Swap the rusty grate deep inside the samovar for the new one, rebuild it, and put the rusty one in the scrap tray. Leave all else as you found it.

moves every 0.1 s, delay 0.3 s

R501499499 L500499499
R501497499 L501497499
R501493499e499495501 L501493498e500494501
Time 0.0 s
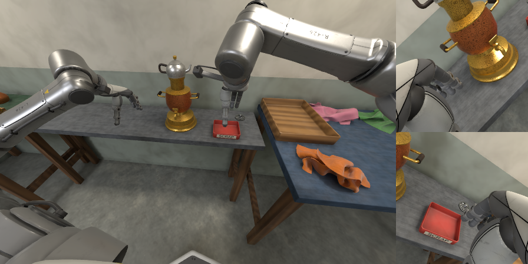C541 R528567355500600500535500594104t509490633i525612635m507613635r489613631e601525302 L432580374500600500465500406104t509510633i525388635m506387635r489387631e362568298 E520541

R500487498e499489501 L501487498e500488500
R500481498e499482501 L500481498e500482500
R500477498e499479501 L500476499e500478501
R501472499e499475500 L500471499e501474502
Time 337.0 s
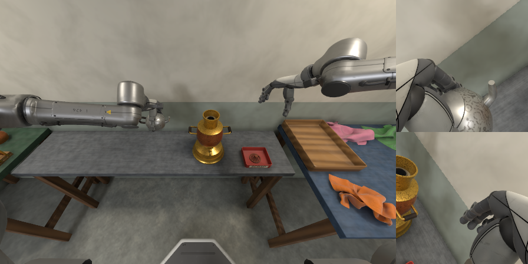C546 R579583367501600500454500589094t510496634i525607636m507606635r488606631e638505274 L460608378500600500496500400087t510500634i525397638m506397635r489398631e380544315 E500546

L552473498500499500500t499473499e543489526
L551473498t498473500e547487524
L551474498t498473500e548486521
L551474499t498473500i499506501e548486518
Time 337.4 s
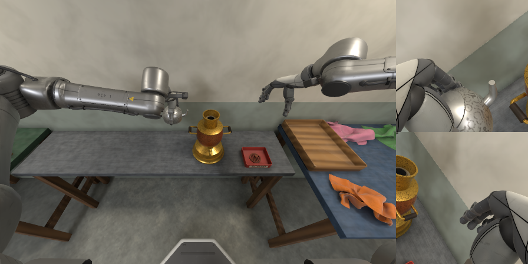C546 R579583367500600500454500589094t510496634i525607636m507606635r488606631e638505274 L481598377500600500496500400087t510500634i526397638m506397635r489398631e397539326 E500546

L551474499t498472500e548486515
L549480498501500500500t498472500e549491513
L546492498t498472499m501511500e547498511
L534505498t498472499e535506508
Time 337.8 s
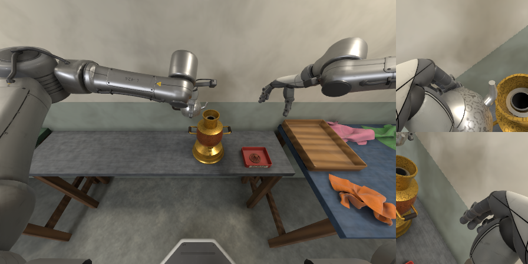C546 R579583367500600500454500589094t510496634i525607636m507606635r488606631e638505274 L503588377500600499497499400087t510500634i525397638m506397635r489398631e416533333 E500546

L518513499t498472499e520510505
L504513499t498473499e506509502
Lt498473499
L497500498t498473499
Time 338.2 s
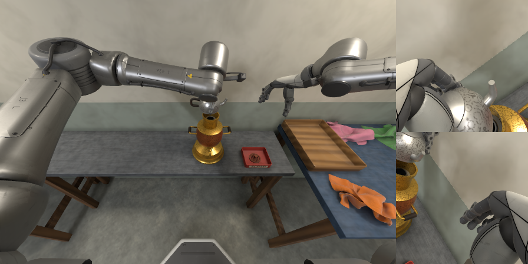C546 R578583367500600500454500589094t510496634i525607636m507606635r488606631e638505274 L519586376499600500497500400087t510500634i526397637m507397636r489398631e429532336 E500546

Lt498473499
Lt498473499
Lt498473499
Lt498473499
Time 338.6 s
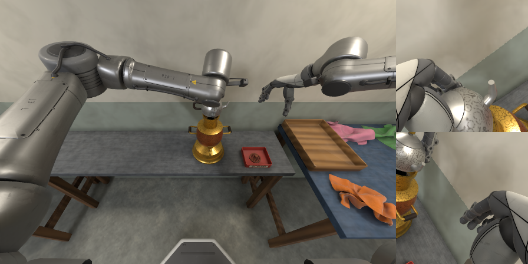C546 R578582367500600500454500589094t510496634i525607636m507606635r488606631e638505274 L520589376500600500497500400087t510500634i526397637m507397636r489398631e430534336 E500546

L497498499t498473500
L497498499t499473500
Lt499473500
Lt499472499
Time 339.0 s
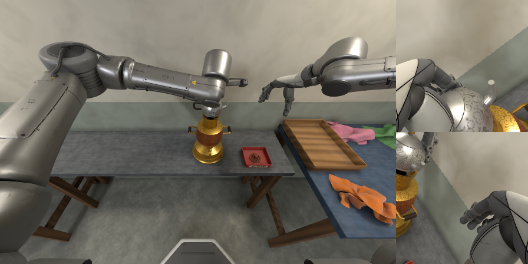C546 R578583367500600500454500589094t510496634i525607636m507606635r488606631e638505274 L520589376500600500497500400087t510500634i526397637m507397636r489398631e430534336 E500546

Lt499472499
Lt499472499
L498501499t499473499
L498505500t499473499i498506501
L498508500t499473500
L499510499t499473500
